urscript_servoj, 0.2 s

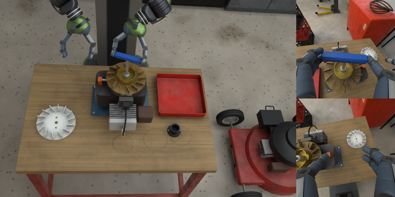R joints -1 -20 135 37 -79 88, 451 -156 300, 57 -5 -82, -8 -100 0, 84, tips 0 -51 146, 12 50 147, -12 50 147. L joints -14 -19 130 47 -66 65, 478 44 334, 79 -22 -57, -27 -96 0, 104, tips 0 59 145, 12 -62 147, -12 -62 147. Torso joints 757. Base. Camera 1284 -2 1319, -53 10 -84, 3 99 10
servoj([-0.0185, -0.3408, 2.3494, 0.6529, -1.3799, 1.5323]) # right
rq_move(86) # right
set_thumb([0.000, -0.051, 0.146]) # right
set_index([0.012, 0.050, 0.147]) # right
set_middle([-0.012, 0.050, 0.147]) # right
servoj([-0.2415, -0.3323, 2.2745, 0.8132, -1.1471, 1.1431]) # left
rq_move(45) # left
set_thumb([0.000, 0.059, 0.145]) # left
set_index([0.012, -0.062, 0.147]) # left
set_middle([-0.012, -0.062, 0.147]) # left
set_torso([0.757])
set_base([0.000, 0.000, 0.0000])

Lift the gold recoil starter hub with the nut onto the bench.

servoj([-0.0213, -0.3396, 2.3477, 0.6514, -1.3779, 1.5340]) # right
rq_move(85) # right
set_thumb([0.000, -0.052, 0.146]) # right
servoj([-0.2424, -0.3282, 2.2927, 0.8044, -1.1621, 1.1604]) # left
rq_move(76) # left
set_thumb([0.000, 0.027, 0.145]) # left
set_index([0.012, -0.033, 0.148]) # left
set_middle([-0.012, -0.034, 0.148]) # left
set_base([0.000, 0.000, 0.0001])
